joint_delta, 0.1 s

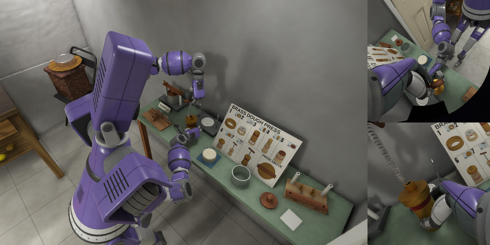R joints 46 -4 -64 74 -26 -45 129, 513 219 900, 35 77 -53, 91 -41 0, 54, tips 15 12 124, 24 81 125, 6 81 125, -10 43 56. L joints 114 37 -92 71 108 -96 -62, 512 221 1121, -5 45 -89, 17 89 43, 11, tips 14 -34 124, 24 -59 125, 7 -60 125, -10 -43 56. Torso joints 501. Base. Camera -5 -516 1854, 38 60 -71, 84 -54 -1

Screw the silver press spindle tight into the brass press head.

R500501499500501504499485t502539489i498481497m500482496r500499501 L498504501505499505500489t503475491i498511496m499511495r500500500 B500500500
